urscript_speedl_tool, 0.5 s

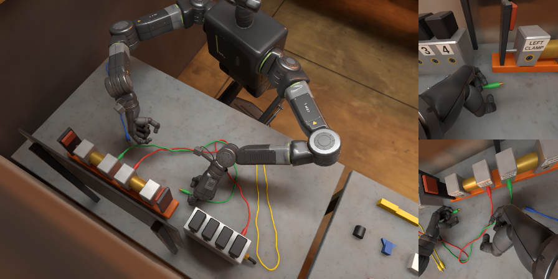R -170 968 483, 82 54 -21, -57 71 -42, 15, tips 18 26 106, 17 68 108, 6 43 74, -10 40 66, -21 39 60. L -47 1093 318, -51 86 10, 20 0 98, 15, tips 17 -26 107, 17 -68 107, 6 -43 74, -10 -40 66, -22 -39 60. Base. Camera 1943, 2 90 44, 100 -2 0

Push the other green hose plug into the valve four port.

speedl(in_tool([0.000, 0.000, 0.000, 0.00, 0.00, 0.00]), a=5) # right
rq_move(216) # right
set_thumb([0.000, 0.000, 0.000]) # right
set_index([0.000, 0.000, 0.000]) # right
set_middle([0.000, 0.000, 0.000]) # right
set_ring([0.000, 0.000, 0.000]) # right
set_little([0.000, 0.000, 0.000]) # right
speedl(in_tool([-0.002, 0.006, 0.000, -0.01, 0.03, 0.03]), a=5) # left
rq_move(222) # left
set_thumb([0.000, -0.006, -0.002]) # left
set_index([0.001, 0.004, 0.000]) # left
set_middle([0.000, 0.000, 0.000]) # left
set_ring([0.000, 0.000, 0.000]) # left
set_little([0.000, 0.000, 0.000]) # left
set_base([0.000, 0.000, 0.000])
